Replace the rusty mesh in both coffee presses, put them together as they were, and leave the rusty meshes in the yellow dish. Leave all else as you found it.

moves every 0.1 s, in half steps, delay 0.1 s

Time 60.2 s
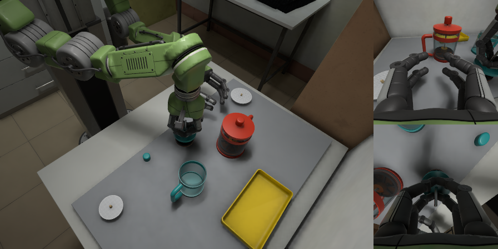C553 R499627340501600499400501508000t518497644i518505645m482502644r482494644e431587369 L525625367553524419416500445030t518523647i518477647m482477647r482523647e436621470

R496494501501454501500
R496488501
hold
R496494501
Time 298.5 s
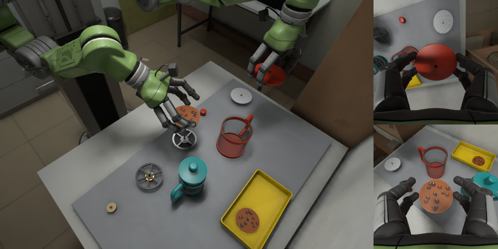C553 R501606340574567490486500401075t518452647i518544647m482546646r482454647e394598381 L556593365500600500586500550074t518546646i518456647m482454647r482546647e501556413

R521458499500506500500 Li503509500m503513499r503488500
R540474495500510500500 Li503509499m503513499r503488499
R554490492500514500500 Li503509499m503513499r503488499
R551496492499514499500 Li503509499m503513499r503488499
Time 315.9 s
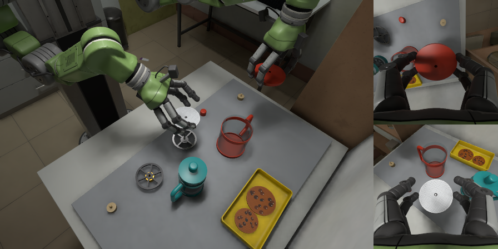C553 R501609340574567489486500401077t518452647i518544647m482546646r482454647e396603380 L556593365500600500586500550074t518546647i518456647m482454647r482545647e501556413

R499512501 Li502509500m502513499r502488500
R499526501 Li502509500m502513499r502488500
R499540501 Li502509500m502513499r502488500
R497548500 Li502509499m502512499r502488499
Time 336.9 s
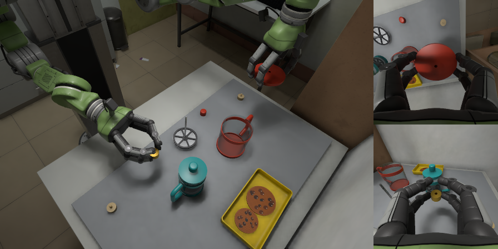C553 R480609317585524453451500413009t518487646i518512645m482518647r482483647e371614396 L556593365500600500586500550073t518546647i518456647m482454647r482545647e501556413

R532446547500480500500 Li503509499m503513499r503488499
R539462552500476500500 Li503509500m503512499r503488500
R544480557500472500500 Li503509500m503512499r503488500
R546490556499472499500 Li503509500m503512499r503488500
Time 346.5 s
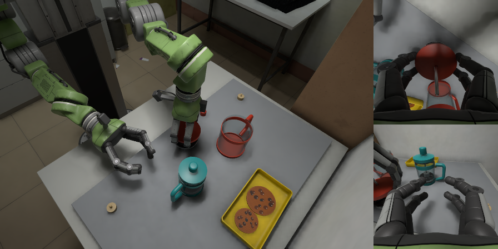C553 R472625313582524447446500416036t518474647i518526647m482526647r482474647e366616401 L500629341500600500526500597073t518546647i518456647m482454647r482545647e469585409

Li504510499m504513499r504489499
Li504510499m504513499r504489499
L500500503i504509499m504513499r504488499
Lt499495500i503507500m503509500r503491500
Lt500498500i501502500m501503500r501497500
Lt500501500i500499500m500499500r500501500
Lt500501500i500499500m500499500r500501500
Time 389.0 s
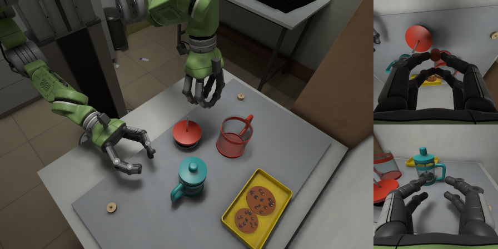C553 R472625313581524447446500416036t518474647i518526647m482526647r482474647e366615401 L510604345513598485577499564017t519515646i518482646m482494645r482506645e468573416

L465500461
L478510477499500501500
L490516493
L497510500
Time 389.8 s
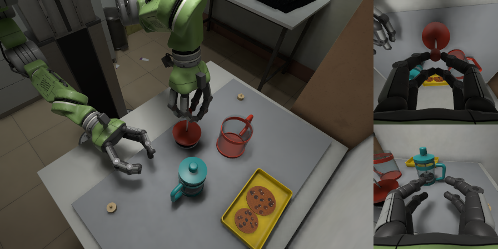C553 R472625313582524447446500416036t518474647i518526647m482526647r482474647e366615401 L504606338513598484577500564017t519515646i518482646m482494645r482506645e466573413

L500510506
L500510506
L500506503
L499506501
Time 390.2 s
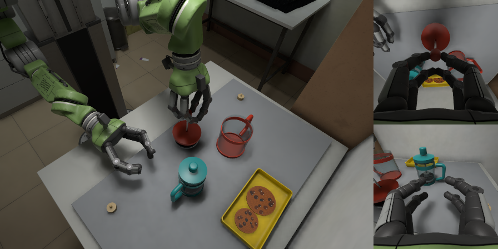C553 R472625313582524447446500416036t518474647i518526647m482526647r482474647e366615401 L504608338513598484577500564017t519515646i518482646m482494645r482506645e466575414

L499506501
Le504528493
Le504526493
hold
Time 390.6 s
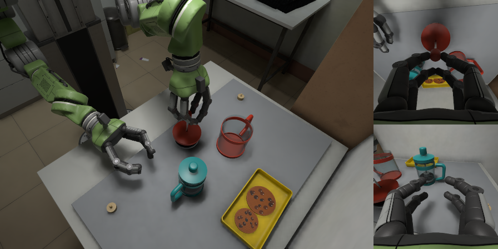C553 R472625313582524447446500416036t518474647i518526647m482526647r482474647e366615401 L504609338513598484577500564017t519515646i518482646m482494645r482506645e466577413

L500500503
hold
L499500504
L499502504
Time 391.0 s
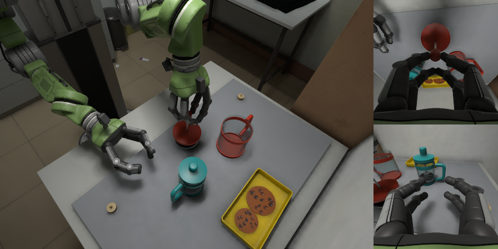C553 R472625313582524447446500416036t518474647i518526647m482526647r482474647e366615401 L504609338513598484577500564017t519515646i518482646m482494645r482506645e466578413

L500502503
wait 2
Lt500494498i500510497m500509496r500491496
Lt500498499i500503499m500503499r500497499
Lt500501500i500499500m500499500r500501500
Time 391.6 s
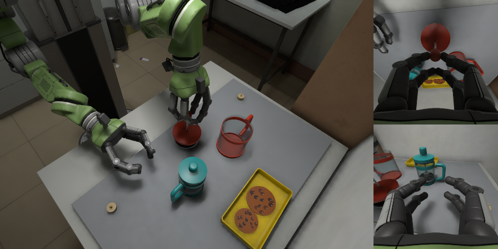C553 R472625313582524447446500416036t518474647i518526647m482526647r482474647e366615401 L504609338513598484577500564017t519516646i518482646m482494646r482506646e466578413

Lt500501500i500499500m500499500r500501500
Lt500502500i500498500m500498500r500502500
Lt500502500i500498500m500498500r500502500
Lt500506500i500494500m500493500r500507500
Lt500506500i500493500m500486500r500514500
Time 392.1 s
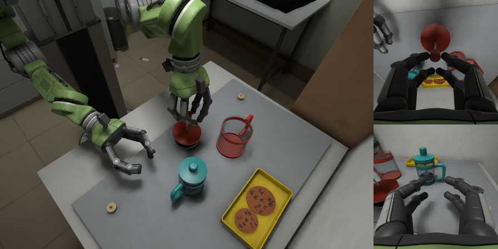C553 R472625313582524447446500416036t518474647i518526647m482526647r482474647e366615401 L504609338513598484577500564023t519518646i518479646m482491646r482509646e466578413

Lt500504500i500495500
Li500499501m500490501r500510501
Li500502501
Li500503500
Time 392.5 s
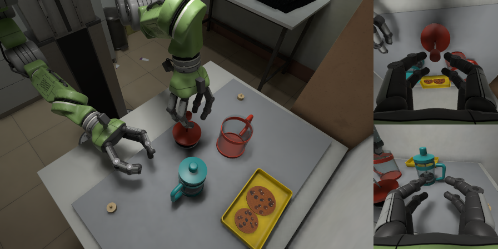C553 R472625313582524447446500416036t518474647i518526647m482526647r482474647e366615401 L504609338513598484577500564033t519523646i518474647m482478646r482522646e466578413

hold
hold
L500498503t500506501i500495500m500494500r500506500
L500496503t500512500i500489500m500488500r500512500
Lt500516500i500484500m500484500r500516500
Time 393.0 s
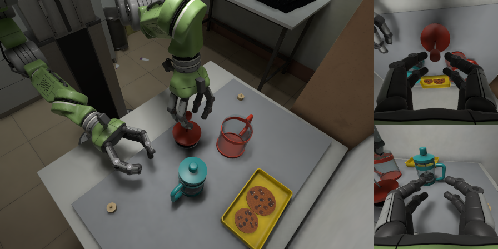C553 R472625313582524447446500416036t518474647i518526647m482526647r482474647e366615401 L504609338513598484577500564036t519526647i518474647m482474647r482526647e466578413

Lt500517500i500482500m500482500r500518500
Lt500517500i500481500m500481500r500519500
Lt500514500i500485500m500485500r500515500
hold
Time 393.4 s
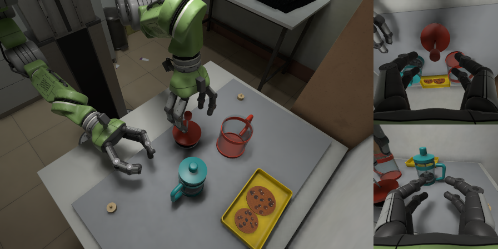C553 R472625313582524447446500416036t518474647i518526647m482526647r482474647e366615401 L504609338513598484577500564078t519548647i518453647m482453647r482547647e466578413

hold
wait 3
L499500504
L496512507507500504500
L491526508513500510500
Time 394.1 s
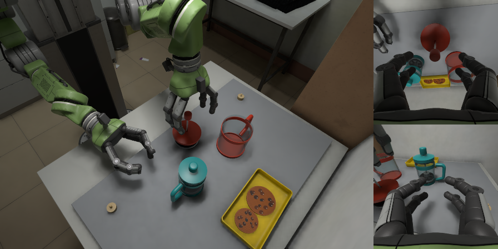C553 R472625313582524447446500416036t518474647i518526647m482526647r482474647e366615401 L504610339513598485577500564090t519553647i518447647m482447647r482553647e466577413

L490536510517500514500
L488542511519500517500e513494482
Re501500499 L491542511515500513500e512510483
L496544507508500506500
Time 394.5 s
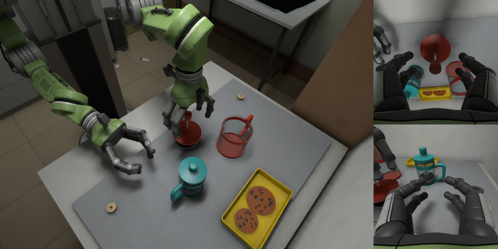C553 R472625313582524447446500416036t518474647i518526647m482526647r482474647e366615401 L501618341502600498577500564090t519553647i518447647m482447647r482553647e469577409

L497544506
L499542504
L500538503
L500534503
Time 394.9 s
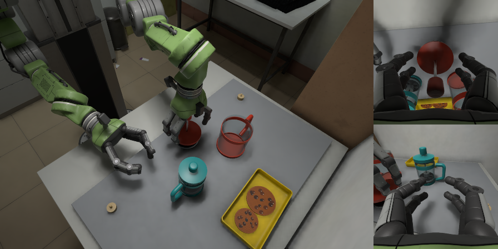C553 R472625313582524447446500416036t518474647i518526647m482526647r482474647e366615401 L501627341500600500577499564090t519553647i518447647m482447647r482553647e469581409

L499526501
L499520501
L500516503
L499522504
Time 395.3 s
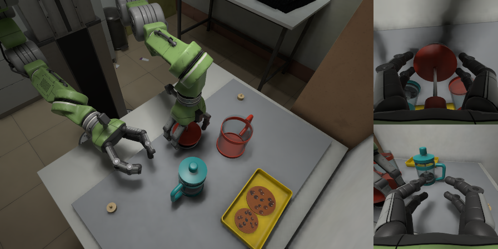C553 R472625313582524447446500416036t518474647i518526647m482526647r482474647e366615401 L501633341501600500577500564090t519553647i518447647m482447647r482553647e468585410

L500528503
L500536503
L499542504
L500548506
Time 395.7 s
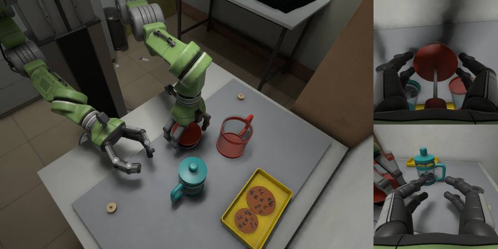C553 R471624314582524447446500416036t518474647i518526647m482526647r482474647e366615401 L501633341501600498577500564090t519553647i518447647m482447647r482553647e469586410

L500548506
hold
hold
L500534506
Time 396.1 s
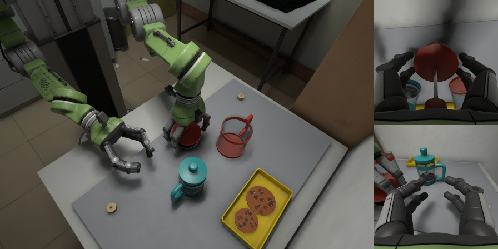C553 R471624314582524447446500416036t518474647i518526647m482526647r482474647e366615401 L501633341502600498577500564090t519553647i518447647m482447647r482553647e469586410

L500518506
L500502506
L499486504501500501500
L499470504
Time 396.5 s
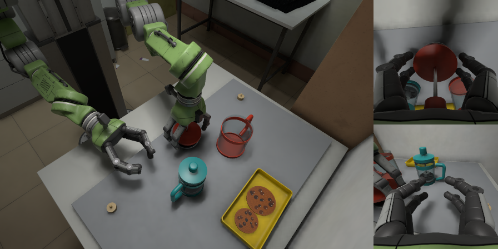C553 R472625313582524447446500416036t518474647i518526647m482526647r482474647e366616401 L501633341500600500577500564090t519553647i518447647m482447647r482553647e469585410

L499458504
L497456506
L497462503
L500476500
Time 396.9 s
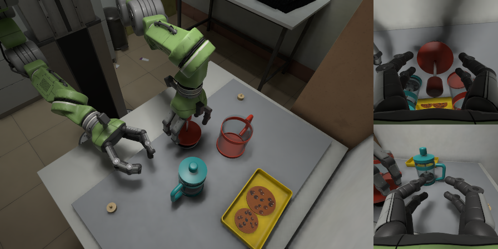C553 R472625313582524447446500416036t518474647i518526647m482526647r482474647e366615401 L501623341500600500577500564090t519553647i518447647m482447647r482553647e469579410

hold
hold
hold
L499494504496506496500t500494500i500502500m500502500r500498500
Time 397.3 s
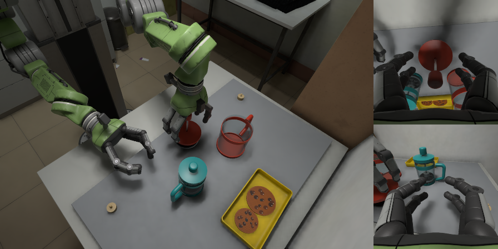C553 R472625313582524447446500416036t518474647i518526647m482526647r482474647e366615401 L501623341500600500577500564090t519553647i518447647m482447647r482553647e469578409

L499486504489512491500t500488500i500508500m500507500r500493500
L500482503485516490500t500486500i500511500m500511500r500489500
L500480503483518488500t500492500i500511500m500511500r500489500
L499478501482518487500i500512500m500511500r500489500
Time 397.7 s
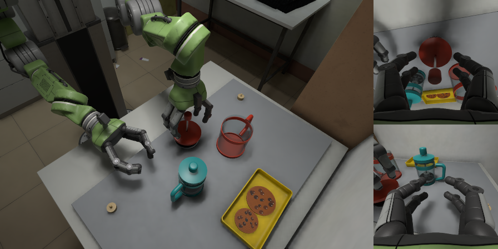C553 R472625313582524447446500416036t518474647i518526647m482526647r482474647e366615401 L501619341507599489583500555067t519540647i518457647m482456647r482544647e466583414

L500476500480518488500t500498500i500512500m500512500r500488500
L500478500480518488500t500495500i500512500m500512500r500488500
L500478503479520490500t500490500i500511500m500512500r500488500
L500476503479520490500t500488500i500506500m500506500r500494500
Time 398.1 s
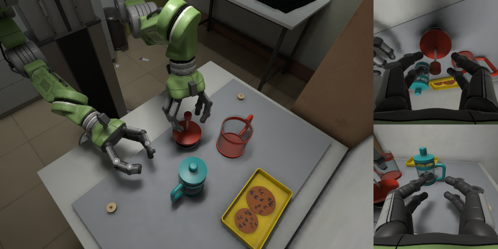C553 R472625313582524447446500416036t518474647i518526647m482526647r482474647e366615401 L501615340513596475590500544052t519537647i518469647m482468647r482532647e465588418

L499476501480518491500t500493500i500501500
L499478501479518493500t500491498i500515496m500515496r500485496
L499476501479518493500t500498500i500502500m500503500r500497500
L497478503480518494500t500491498i500512497m500512497r500488497
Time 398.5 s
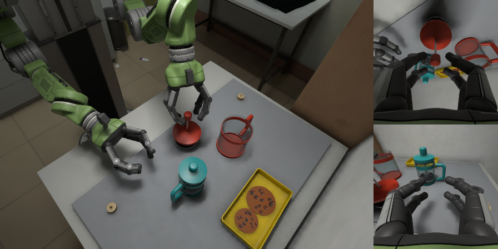C553 R472625313582524447446500416036t518474647i518526647m482526647r482474647e366615401 L501609340514589456596500529028t519524646i518480645m482480645r482520645e463595425

L499482504485514495500t500501501i500495501m500495501r500505501
L500490503490508498500
hold
hold
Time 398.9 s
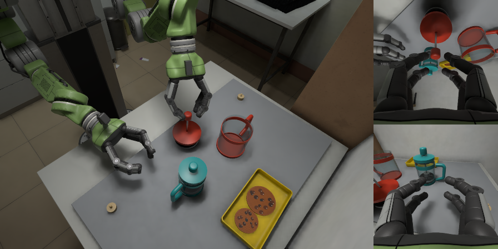C553 R472625313582524447446500416036t518474647i518526647m482526647r482474647e366615401 L501606340512585448597500523031t519524647i518477646m482477646r482523646e463597427

L499498501
L499498501t500499500
L499502499t500495499i500506499m500506499r500494499
L500508497t500499500i500501500m500501500r500499500
L500508494t500495499i500507499m500507499r500493499
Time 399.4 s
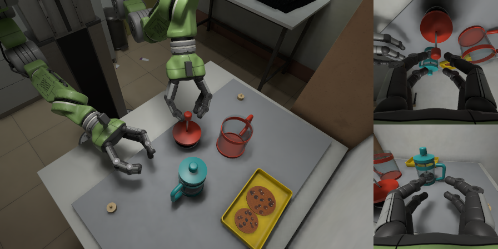C553 R472625313582524447446500416036t518474647i518526647m482526647r482474647e366615401 L501607339512585448597500523029t519522646i518478646m482478646r482522646e463598427

L500506494t500502501i500498501m500498501r500502501
L499504499
Le503506494
Lt500501500
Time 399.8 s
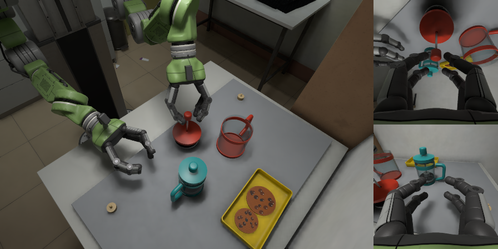C553 R472625313582524447446500416036t518474647i518526647m482526647r482474647e366615401 L501609338512585448597500523030t519523647i518477647m482477647r482523647e463599426

hold
Lt500496500i500503500m500503500r500497500
Lt500494500i500505500m500505500r500495500
Lt500494500i500505500m500505500r500495500
Lt500494500i500505500m500505500r500495500
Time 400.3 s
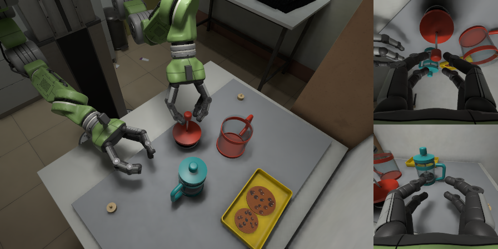C553 R472625313582524447446500416036t518474647i518526647m482526647r482474647e366615401 L501608338512585448597500523023t519519647i518480647m482480647r482520647e464599426

Lt500494500i500505500m500505500r500495500
Lt500499500i500501500m500505500r500495500
Lm500505500r500495500
Lm500505500r500495500
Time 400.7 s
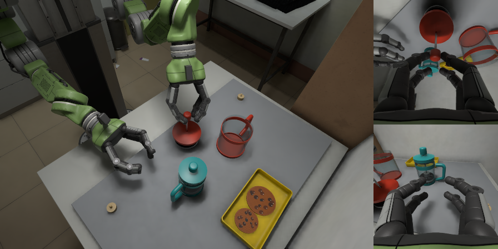C553 R472625313582524447446500416036t518474647i518526647m482526647r482474647e366615401 L501608338512585448597500523020t519517648i518481647m482485647r482515647e464599426

Lm500505500r500495500
Lm500506500r500494500
Lm500506500r500494500
Lm500506499r500494499
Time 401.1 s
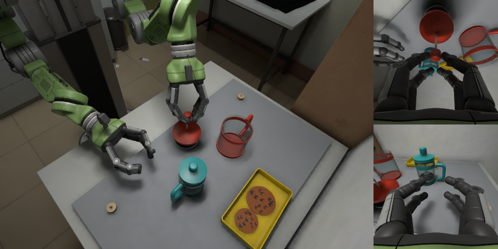C553 R472625313582524447446500416036t518474647i518526647m482526647r482474647e366615401 L501608338512585448597500523020t519517647i518481647m482490647r482510647e464599426

Lt500485494i500520492m500517491r500483491
Lt500472486i500537480m500532477r500468477
Lt500464478i500547467m500542464r500458464
Lt500466478
Li500547467m500541466r500459466
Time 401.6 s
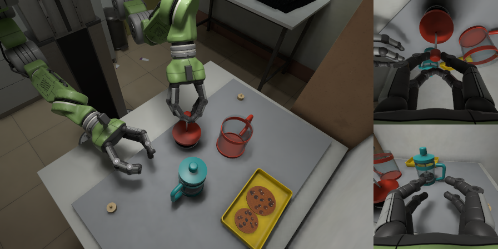C553 R472625313582524447446500416036t518474647i518526647m482526647r482474647e366615401 L501609338512585448597500523015t519514646i518483646m482495645r482505645e464599426

Lt499467480
Lt499468480
Rt500498500i500502500m500503500r500497500 L499496501
Rt500492500i500508500m500508500r500492500 L500490503
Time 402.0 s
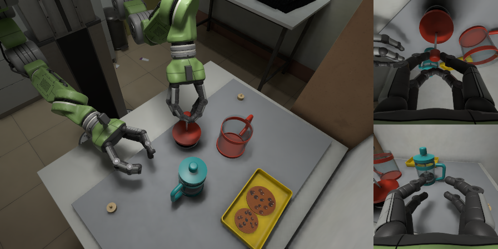C553 R472625313582524447446500416036t518474647i518526647m482526647r482474647e366615401 L501609338512585448597500523015t518513646i518483646m482496645r482504645e464599426

R499496501t500487500i500513500m500513500r500487500 L500480503
Rt500484500i500517500m500517500r500483500 L499472501
Rt500483500i500518500m500518500r500482500 L497464503
Rt500482500i500519500m500519500r500481500 L497448503
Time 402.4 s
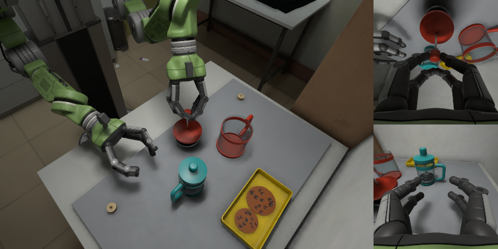C553 R472624313582524447446500416066t518459647i518541647m482540647r482460647e366615401 L501604338512585448597500523015t518513646i518483646m482496645r482504645e464595425

Rt500484499i500517499m500517499r500483499 L500432503
L500424503
R500498503t500495500 L500424503
Ri500502500r500498500 L504428501
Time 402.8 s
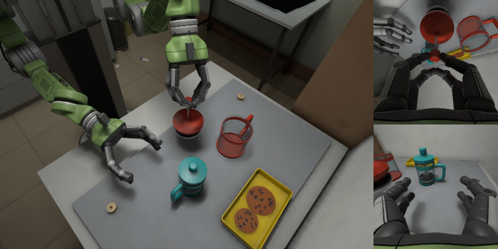C553 R472624313582524447446500416101t518441646i518558647m482558647r482442647e366615401 L502592338512585448597500523015t518513646i518483646m482496645r482504645e466588423

R501498504 L511434500
R508500514500494500500 L533456496
R518500527500488500500 L554480495t501468481i500548466
R535500547500480500500 L565494493
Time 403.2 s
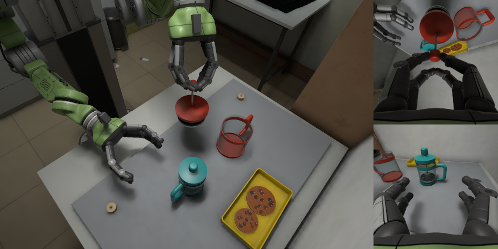C553 R473624315582524449447500415105t518440647i518560646m482560647r482440647e366615401 L505579337512585448597500523015t518513646i518483646m482496645r482504645e469577419

R547498563499472501500 L568500493
R552496572500466500500 L568502493
R557496573500464500500 L567502494
R564496566500468500500 L567502494
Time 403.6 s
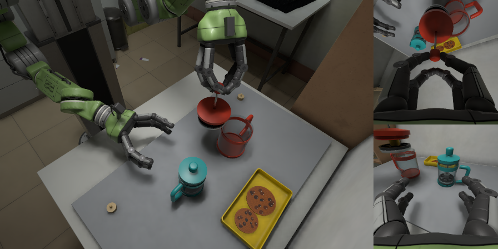C553 R482624327591524465464500407105t518440647i518560646m482560647r482440647e367617399 L520579335511585449597501522015t519513646i518483646m482496645r482504645e478574416

R570494555500472500500 L565502493
R581492535500480500500 L552502494
R589490517500486500500 L535500496
R588488502 L517498500
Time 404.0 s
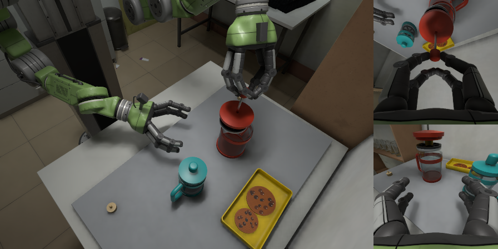C553 R501623339596524485484500401105t518440647i518560646m482560647r482440647e379618390 L535580333511585448597501522014t520513646i518483646m482496645r482504645e487570413

R581488494
R561490494
R540494495
R520496498
